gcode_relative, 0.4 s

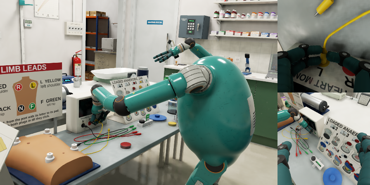R 388 -236 418, 70 51 -50, 59 -81 0, 126, tips 0 -75 146, 12 74 147, -12 74 147. L 607 104 39, 17 -34 -93, 17 94 -31, 7, tips 0 13 129, 12 -11 130, -12 -12 130. Base. Camera -239 1319 558, 43 -88 -21, -89 -45 6

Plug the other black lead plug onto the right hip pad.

T2 G91 G1 X-0.4 Y3.1 Z9.2 A0.0 B0.0 C0.0 S20.1
T2 M100 (thumb) 0.0 1.1 -0.7
T2 M100 (index) 0.0 -1.0 -0.3
T2 M100 (middle) 0.0 -1.2 -0.4
